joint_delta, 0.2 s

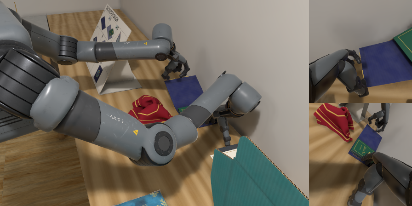R joints 42 22 -20 62 63 -75 -57, 664 -152 794, 1 -3 -100, 30 95 -2, 96, tips 17 -22 117, 30 115 119, 6 115 120, -19 116 116. L joints 46 24 -39 72 18 -79 43, 701 168 856, -12 16 -98, -99 -12 10, 33, tips 17 -13 110, 27 -81 112, 6 -44 75, -13 -41 67. Torso joints 640. Base. Camera 18 -730 1448, 46 70 -54, 84 -54 1

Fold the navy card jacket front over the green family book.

R509495490480493501502500t500499500i500500500m500502500r500500500 L504512517525557508424499t500500500i500502500m500500500r500500500 B500500500
